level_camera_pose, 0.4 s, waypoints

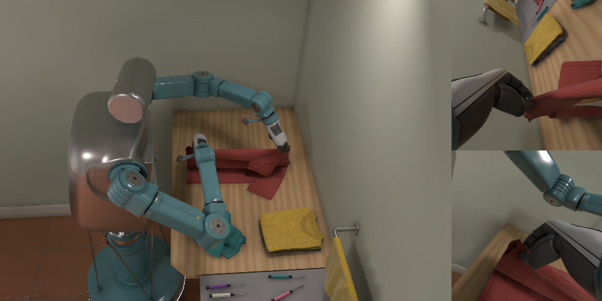R -104 1302 1302, -22 91 37, 8 -36 93, 3, tips 16 42 121, 21 59 124, 4 60 124. L 239 1284 1303, 25 93 28, -52 -11 85, 0, tips 16 -41 123, 21 -56 125, 4 -54 124. Base. Camera 2220, 1 71 71, 100 -2 0
R474825576478591537508464593003t500500500i500500500m500500500 L560821576525593528448489585000t500500500i500500500m500500500 B500500500

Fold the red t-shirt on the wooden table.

R474823580478590537508464593000t501508497i500491497m500497499 L560818579t500488495i499509497m500502499
